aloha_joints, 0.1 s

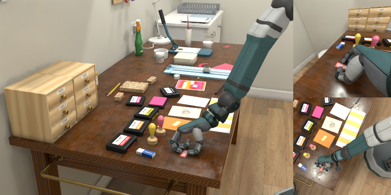R joints -86 89 65 -28 56, 70 712 -2, -47 48 -74, 71 70 0, 7, tips 18 30 107, 18 60 108, 6 44 70. Torso joints 756. Camera -713 1205 606, 83 -38 -40, -42 -91 -1
[-1.505, 1.559, 1.135, -0.490, 0.984, 0.07, 0.018, 0.030, 0.107, 0.018, 0.060, 0.108, 0.006, 0.044, 0.070, 0.756]

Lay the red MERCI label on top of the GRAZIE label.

[-1.497, 1.506, 1.213, -0.512, 0.977, 0.04, 0.018, 0.031, 0.105, 0.018, 0.057, 0.107, 0.006, 0.044, 0.070, 0.756]
